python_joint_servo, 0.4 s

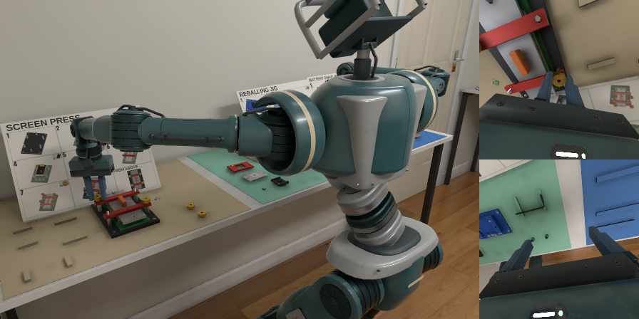R joints 96 77 -92 102 -87 94 -155, 417 -418 139, -1 1 -100, 0 -100 -1, 110. L joints 96 56 -112 55 -77 78 -34, 530 512 63, 0 0 -100, 51 86 0, 24. Torso joints 344. Base. Camera -516 714 564, 77 -52 -37, -57 -82 -2
right.servo_j([1.669, 1.344, -1.597, 1.776, -1.526, 1.640, -2.709])
right.gripper.move(0.110)
left.servo_j([1.674, 0.985, -1.961, 0.965, -1.344, 1.353, -0.589])
left.gripper.move(0.024)
torso.move(0.344)
base.move(0.000, 0.000, 0.000)

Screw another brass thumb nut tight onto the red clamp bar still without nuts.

right.servo_j([1.668, 1.346, -1.598, 1.777, -1.526, 1.638, -2.710])
left.servo_j([1.649, 0.993, -1.911, 0.971, -1.374, 1.369, -1.505])
left.gripper.move(0.019)
